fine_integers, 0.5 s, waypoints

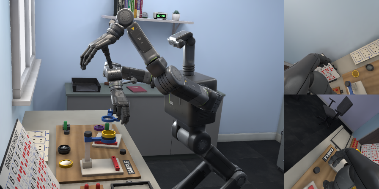R 436 87 169, 1 0 -100, -1 100 0, 44, tips 15 17 125, 24 77 126, 6 76 125, -10 40 66, -22 39 59. L 595 179 443, 0 0 -100, -100 0 0, 96, tips 15 12 123, 21 -106 124, 4 -106 125, -13 -107 122, -28 -104 102. Base. Camera 973 1408 669, -42 -87 -25, -91 41 7
43588,8701,16908,-148,31268,-69,4418,1491,1714,12451,2375,7664,12561,632,7601,12516,-1006,4010,6574,-2150,3929,5938,59514,17935,44320,-22227,22194,-7,9600,1506,1200,12308,2108,-10565,12424,399,-10619,12530,-1253,-10691,12154,-2813,-10437,10222,0,0,0

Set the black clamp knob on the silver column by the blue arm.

43621,12486,8816,8472,30179,-96,4437,1502,1638,12451,2371,7684,12558,629,7607,12513,-1009,4014,6590,-2144,3931,5960,59518,17969,44297,-22225,22193,5,9600,1506,1200,12308,2108,-10565,12424,399,-10618,12530,-1253,-10691,12154,-2812,-10437,10222,-15,8,-1
